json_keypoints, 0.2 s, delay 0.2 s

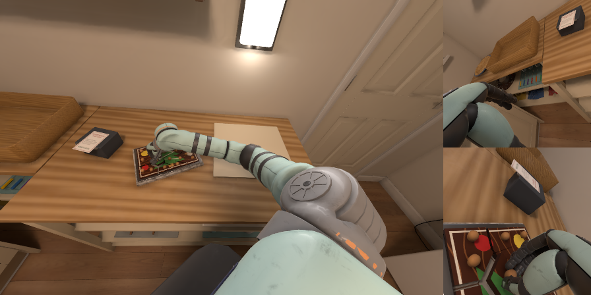R 571 -149 54, 0 0 -100, 97 26 0, 7, tips 12 29 104, 20 49 104, 5 50 105. L 375 418 302, 0 0 -100, -100 0 0, 81, tips 13 10 103, 18 -89 104, 3 -90 105. Base. Head -42 42. Camera 125 -55 577, 46 -50 -73, -67 -74 9
{"right": {"points": [571.2, -148.6, 173.7, 558.1, -152.6, 53.7, 584.4, -145.6, 53.7], "thumb": [12.1, 29.5, 104.1], "index": [20.0, 48.5, 103.9], "middle": [5.0, 50.1, 105.3]}, "left": {"points": [375.1, 417.7, 422.0, 324.6, 417.6, 302.1, 425.2, 417.5, 302.0], "thumb": [12.7, 10.4, 103.3], "index": [17.8, -89.1, 104.3], "middle": [3.5, -89.5, 105.2]}, "base": [0.0, 0.0, 0.000], "head": [-0.737, 0.727]}

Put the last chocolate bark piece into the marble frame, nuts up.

{"right": {"points": [571.5, -148.3, 161.3, 562.0, -151.3, 41.3, 581.4, -146.2, 41.3], "thumb": [12.3, 37.2, 101.5], "index": [19.6, 46.8, 103.3], "middle": [5.2, 45.2, 103.5]}, "left": {"points": [375.0, 417.5, 422.0, 324.6, 417.6, 302.1, 425.2, 417.5, 302.0]}, "base": [0.1, 0.2, 0.000], "head": [-0.736, 0.727]}
